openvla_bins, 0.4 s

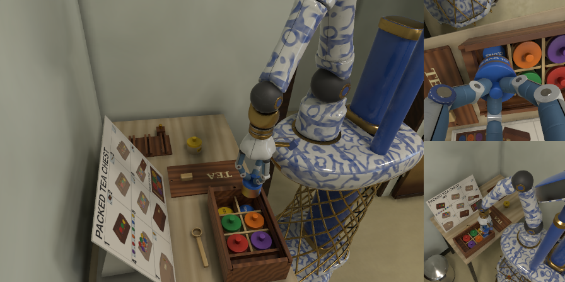R 115 98 869, -4 79 61, -50 51 -70, 10, tips 0 -12 146, 13 8 146, -10 6 145. Base. Camera 759, 5 -79 -60

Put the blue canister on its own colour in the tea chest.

127 133 133 129 126 122 0 128 128 128 128 128 128 128 128 128 128 128 128
